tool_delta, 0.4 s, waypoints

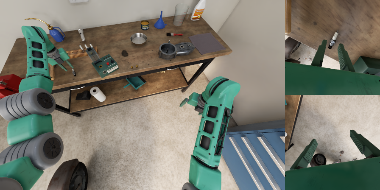R 287 547 162, 0 100 0, 90 0 -44, 104. L -528 547 463, 0 100 0, 82 0 58, 34. Camera 1496, 0 91 42, 100 0 0

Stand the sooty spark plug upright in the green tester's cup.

R500500500 L499505549500500514500
